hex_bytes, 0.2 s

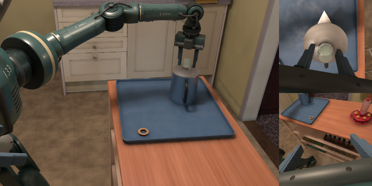R -241 394 435, 66 53 54, 66 -7 -74, 110. L 210 528 1086, 0 100 -1, 95 0 -32, 48. Camera 705, 2 53 85, 100 -4 0

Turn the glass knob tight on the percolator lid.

7FF8007FF8008008000007FE7FA7AB7F1806398906
